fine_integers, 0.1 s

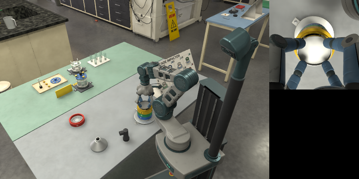R 113 -318 137, 0 1 -100, 97 26 0, 58, tips 0 -38 157, 39 0 157, 0 39 158, -38 0 157. Base. Camera 605 634 1063, -32 -73 -61, -91 42 -2
11297,-31815,13682,-19036,-24897,-47,5796,0,-3769,15730,3899,0,15718,0,3927,15752,-3803,0,15747,0,0,0

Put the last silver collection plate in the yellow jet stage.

11313,-31740,13068,-19037,-24894,-22,4322,0,-3219,15631,3248,0,15570,0,3176,15553,-3052,0,15547,0,1,-1
